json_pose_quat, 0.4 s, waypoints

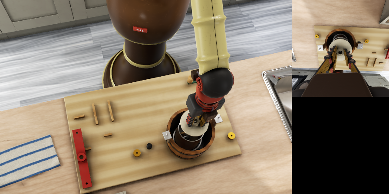R 637 260 1148, -1 0 -100, 50 -87 0, 25. Base. Camera 1034 135 2141, -41 -4 -91, -18 98 4
{"arm": {"position": [0.637, 0.260, 1.148], "rotation": [0.001, -0.967, -0.256, 0.004], "gripper": 0.025}, "base": [0.000, 0.000, 0.000]}

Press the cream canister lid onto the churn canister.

{"arm": {"position": [0.637, 0.260, 1.108], "rotation": [0.001, -0.967, -0.256, 0.001], "gripper": 0.000}}
